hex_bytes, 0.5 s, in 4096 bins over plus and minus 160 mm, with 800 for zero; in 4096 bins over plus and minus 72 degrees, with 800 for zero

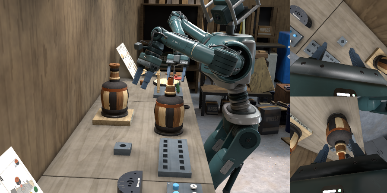R 162 378 1677, -14 90 -41, 95 0 -32, 66. L -16 320 1315, -38 91 -18, -44 0 90, 71. Base. Camera 634, 1 27 96, 100 -2 0

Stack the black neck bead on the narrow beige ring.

DBE8677E76088013BE5988008008008008008005AB800800800
